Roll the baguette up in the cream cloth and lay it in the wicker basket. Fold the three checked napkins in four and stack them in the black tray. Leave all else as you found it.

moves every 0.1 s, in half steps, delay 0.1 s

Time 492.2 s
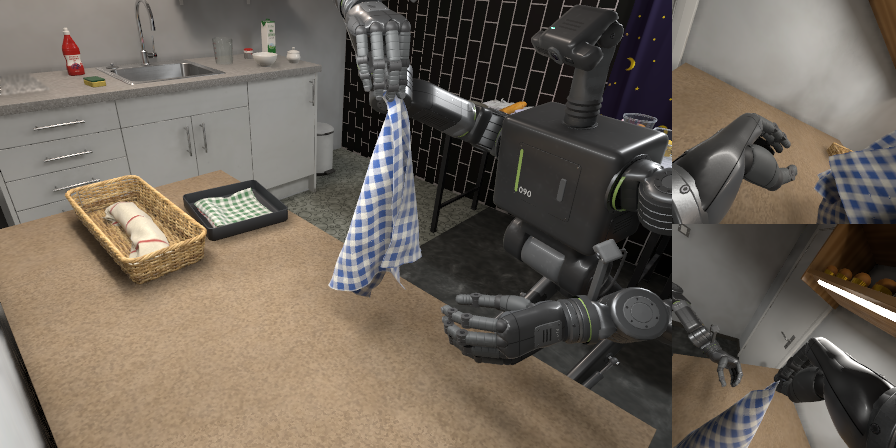C530 R523535410517591463522460411000t513540625i521549625m504548626r487547622l472549610e533553500 L549605373426524563565500576027t515474625i521432626m504431625r488431621l472429610e677594349

hold
hold
hold
hold
hold
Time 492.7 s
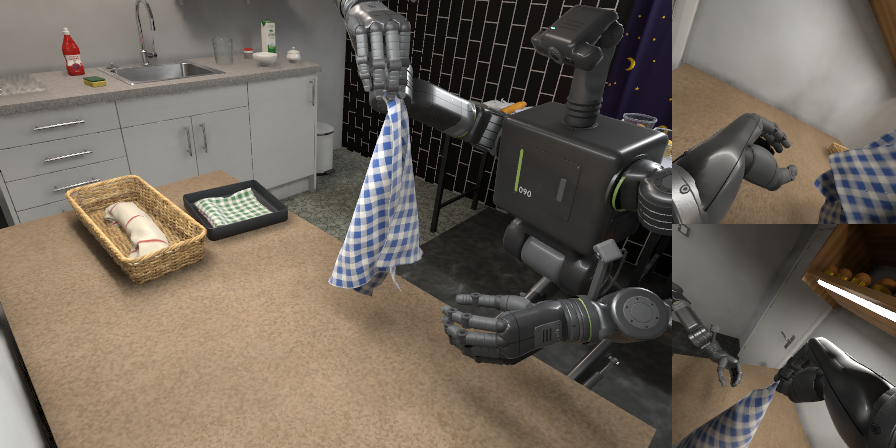C530 R523535410517591463522460411000t513540625i521549625m504548626r487547622l472549610e533553500 L549605373426524563565500576027t515474625i521432626m504431625r488431621l472429610e677594349

hold
hold
hold
hold
hold
hold
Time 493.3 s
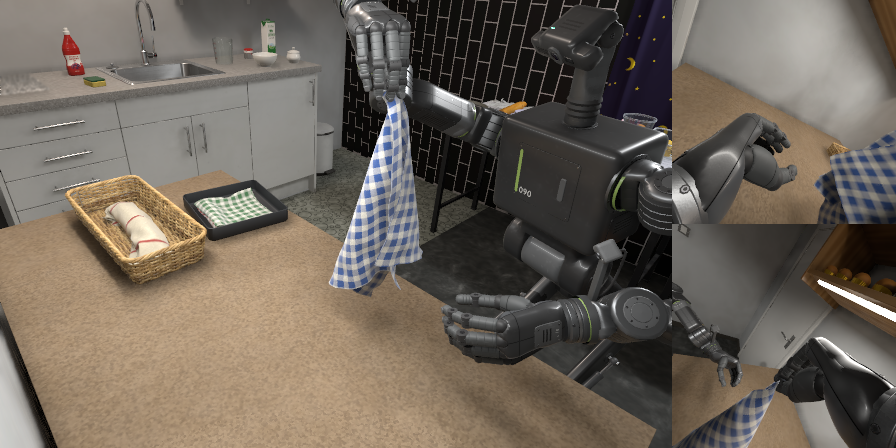C530 R523535410517591463522460411000t513540625i521549625m504548626r487547622l472549610e533553500 L549605373426524563565500576027t515474625i521432626m504431625r488431621l472429610e677594349

hold
hold
hold
hold
hold
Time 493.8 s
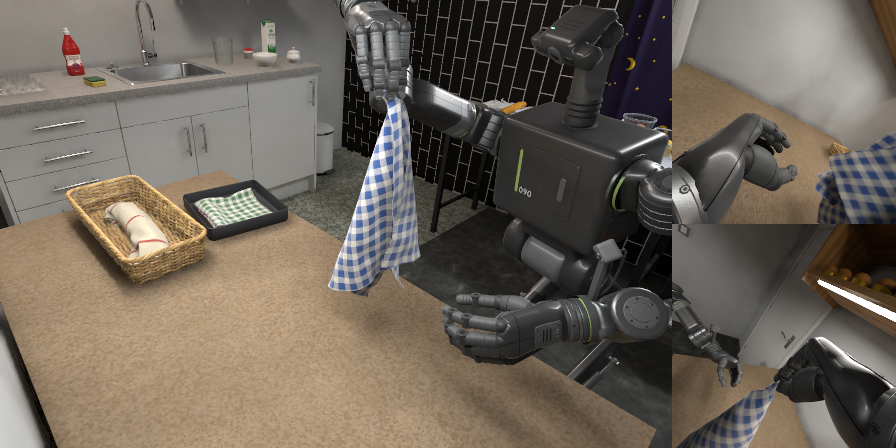C530 R523535410517591463522460411000t513540625i521549625m504548626r487547622l472549610e533553500 L549605373426524563565500576027t515474625i521432626m504431625r488431621l472429610e677594349

hold
hold
hold
hold
hold
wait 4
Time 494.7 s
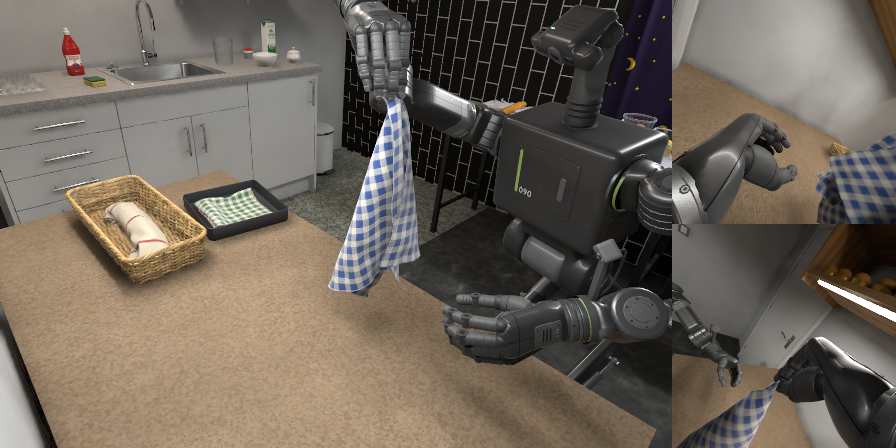C530 R523535410517591463522460411000t513540625i521549625m504548626r487547622l472549610e533553500 L549605373426524563565500576027t515474625i521432626m504431625r488431621l472429610e677594349

hold
hold
hold
hold
hold
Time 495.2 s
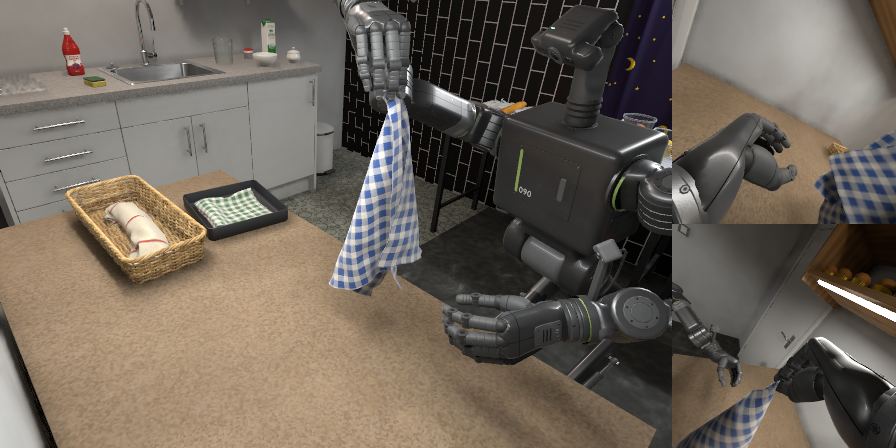C530 R523535410517591463522460411000t513540625i521549625m504548626r487547622l472549610e533553500 L549605373426524563565500576027t515474625i521432626m504431625r488431621l472429610e677594349

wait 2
L496496503499504502500
L490496502497508501500
L482494500496514503500
L477492502496518503500
L478492509498518504500
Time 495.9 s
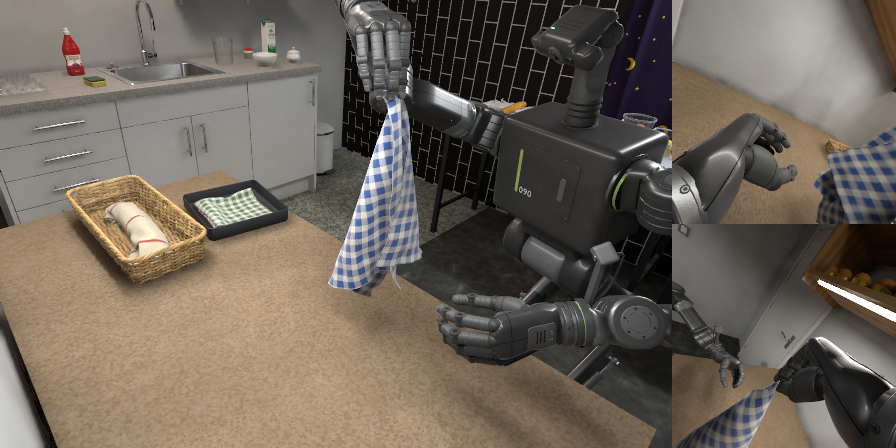C530 R524535410517591463522460411000t513540625i521549625m504548626r487547622l472549610e533553500 L547604373430524567570502572027t515474625i521432626m504431625r488431621l472429610e675592349

L483492507498512504500e469440491
L491494500496506503500e476434494
L493494492496504503500
L493494496497504501500
L493500501498506499500
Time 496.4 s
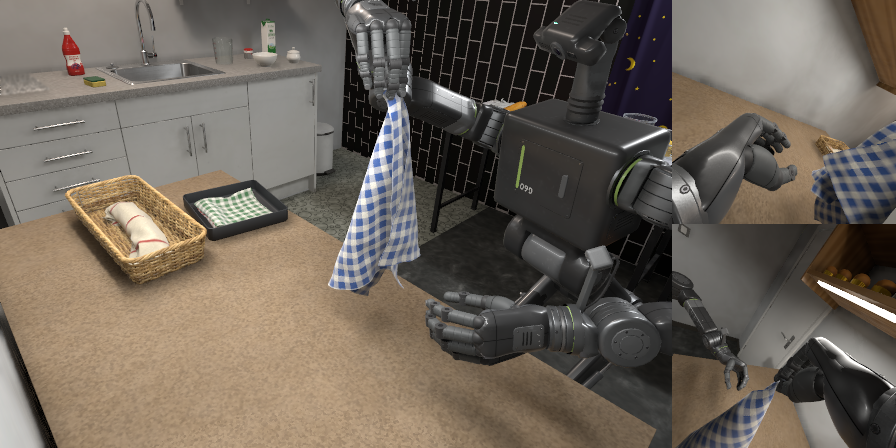C530 R524535410517591463523460411000t513540625i521549625m504548626r487547622l472549610e533552501 L543603373436524573576505565027t515474625i521432626m504431625r488431621l472429610e669578347

L486494502497512501500
L478492500495518502500
L474488502494522504500e443450507
L473490504494524504500e445470506
L474490507494524504500e448484505
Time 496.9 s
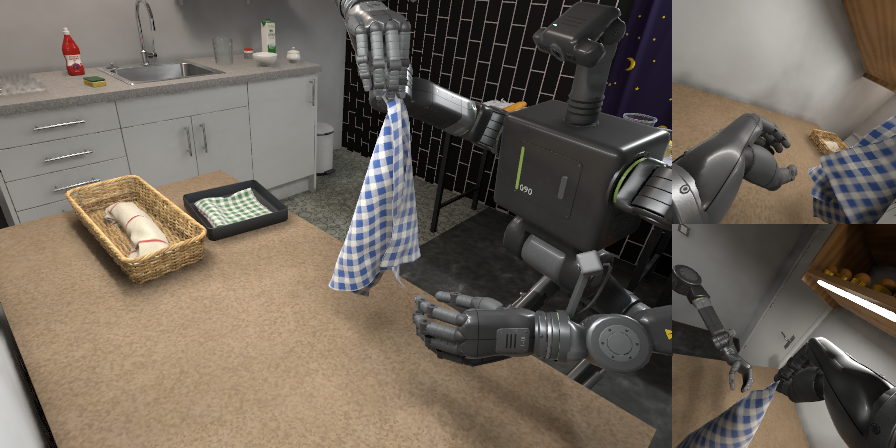C530 R523536410518591463522460411000t513540625i521549625m504548626r487547622l472549610e533552500 L539602373445526580583508555027t515474625i521432626m504431625r488431621l472429610e659566348

R503492504 L476486508494524504500e453488505
L478488511494524504500e451498504
L478492511494524504500e451504504
L477488513495522504500e455506504
L479490514495522504500e455508504
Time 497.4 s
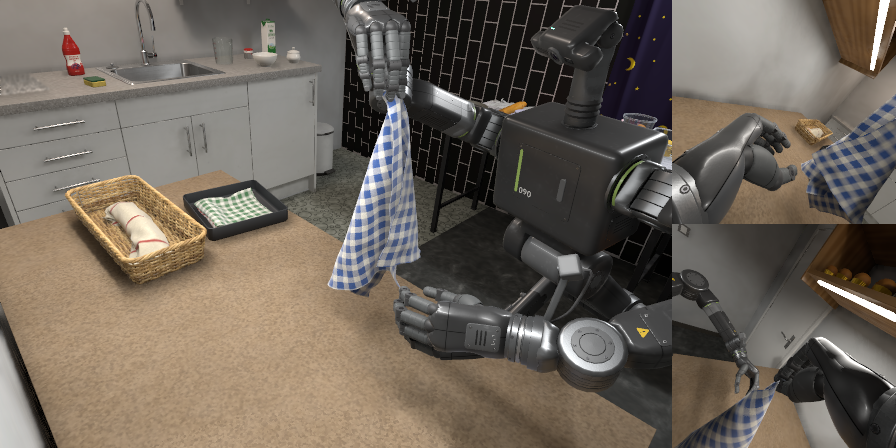C530 R523535410517591463522460411000t513540625i521549625m504548626r487547622l472549610e533553500 L533600375462529588593513536027t515474625i521432626m504431625r488431621l472429610e647564349

L480490517495522504500e455512504
Re501498503 L480490517493524505500e453516505
L480490517494524504500e448514509
L479484519495524504500
L480490521495522504500
